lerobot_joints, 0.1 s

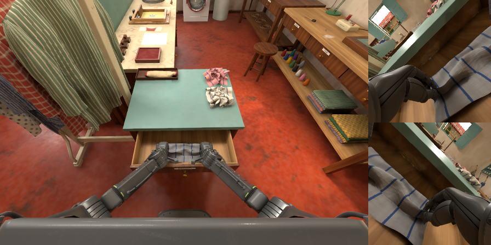R joints 8 16 -43 76 -20 -41 58, 472 -106 713, 11 0 -99, 99 1 11, 0, tips 15 36 103, 21 46 105, 5 44 104, -8 36 47, -18 35 43. L joints 9 15 -44 76 -20 -44 60, 471 103 715, 10 0 -100, -100 -1 -10, 0, tips 16 -36 104, 21 -46 106, 6 -41 103, -8 -37 47, -18 -35 43. Torso joints 830. Base. Head 0 54. Camera 125 0 1490, 58 0 -81, 0 -100 0
{"right_j1.pos": 8.4, "right_j2.pos": 15.6, "right_j3.pos": -43.1, "right_j4.pos": 75.7, "right_j5.pos": -19.5, "right_j6.pos": -41.4, "right_j7.pos": 57.9, "right_grip.pos": 0, "right_thumb_x.pos": 14.6, "right_thumb_y.pos": 36.3, "right_thumb_z.pos": 103.1, "right_index_x.pos": 20.9, "right_index_y.pos": 46.2, "right_index_z.pos": 104.9, "right_middle_x.pos": 5.2, "right_middle_y.pos": 43.8, "right_middle_z.pos": 104.0, "right_ring_x.pos": -8.4, "right_ring_y.pos": 35.8, "right_ring_z.pos": 46.9, "right_little_x.pos": -18.4, "right_little_y.pos": 35.3, "right_little_z.pos": 42.9, "left_j1.pos": 8.9, "left_j2.pos": 15.4, "left_j3.pos": -44.0, "left_j4.pos": 76.0, "left_j5.pos": -19.9, "left_j6.pos": -43.5, "left_j7.pos": 59.7, "left_grip.pos": 0, "left_thumb_x.pos": 16.0, "left_thumb_y.pos": -35.9, "left_thumb_z.pos": 103.9, "left_index_x.pos": 21.3, "left_index_y.pos": -46.3, "left_index_z.pos": 105.8, "left_middle_x.pos": 5.9, "left_middle_y.pos": -40.9, "left_middle_z.pos": 103.0, "left_ring_x.pos": -8.4, "left_ring_y.pos": -36.5, "left_ring_z.pos": 46.8, "left_little_x.pos": -18.4, "left_little_y.pos": -35.4, "left_little_z.pos": 42.7, "t1.pos": 829.8, "forward.pos": 0.0, "left.pos": 0.0, "turn_left.pos": 0.0, "pan.pos": 0.0, "tilt.pos": 54.5}

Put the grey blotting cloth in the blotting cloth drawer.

{"right_j1.pos": 8.8, "right_j2.pos": 15.6, "right_j3.pos": -43.4, "right_j4.pos": 75.1, "right_j5.pos": -17.5, "right_j6.pos": -42.0, "right_j7.pos": 56.8, "right_grip.pos": 0, "right_thumb_x.pos": 15.3, "right_thumb_y.pos": 52.4, "right_thumb_z.pos": 95.7, "right_index_x.pos": 17.8, "right_index_y.pos": 36.2, "right_index_z.pos": 100.5, "right_middle_x.pos": 4.6, "right_middle_y.pos": 36.7, "right_middle_z.pos": 100.4, "right_ring_x.pos": -9.0, "right_ring_y.pos": 35.5, "right_ring_z.pos": 47.0, "right_little_x.pos": -18.1, "right_little_y.pos": 35.3, "right_little_z.pos": 43.0, "left_j1.pos": 8.9, "left_j2.pos": 15.6, "left_j3.pos": -44.2, "left_j4.pos": 75.9, "left_j5.pos": -18.0, "left_j6.pos": -43.7, "left_j7.pos": 58.9, "left_grip.pos": 0, "left_thumb_x.pos": 15.8, "left_thumb_y.pos": -54.4, "left_thumb_z.pos": 94.8, "left_index_x.pos": 17.5, "left_index_y.pos": -34.3, "left_index_z.pos": 100.1, "left_middle_x.pos": 4.7, "left_middle_y.pos": -35.1, "left_middle_z.pos": 99.9, "left_ring_x.pos": -8.5, "left_ring_y.pos": -36.7, "left_ring_z.pos": 46.5, "left_little_x.pos": -18.1, "left_little_y.pos": -35.5, "left_little_z.pos": 42.7, "t1.pos": 829.8, "forward.pos": -0.1, "left.pos": 0.0, "turn_left.pos": 0.0, "pan.pos": 0.1, "tilt.pos": 54.4}
